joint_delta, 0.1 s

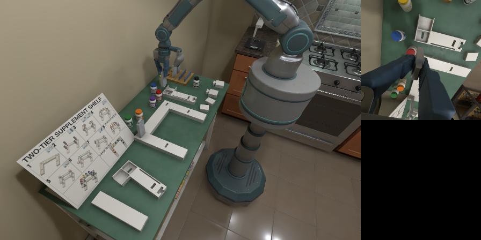R joints -15 52 88 0 39 -77, 627 161 201, 0 0 -100, -100 -3 0, 15. Torso joints 434. Base. Camera 115 1016 844, 29 -63 -72, -89 -45 4

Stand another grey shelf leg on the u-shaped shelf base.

R456496542506464539485
